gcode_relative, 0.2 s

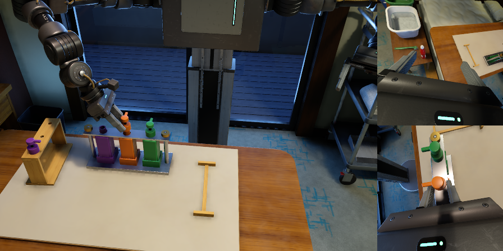R 481 -249 176, -5 54 -84, 100 9 0, 31. L 480 428 347, 69 -34 -64, -42 -91 3, 110. Base. Camera 1289 56 820, -79 -9 -61, -12 99 1

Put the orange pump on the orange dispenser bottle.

T1 G91 G1 X-0.9 Y0.0 Z-3.5 A0.0 B0.0 C0.0 S21.2
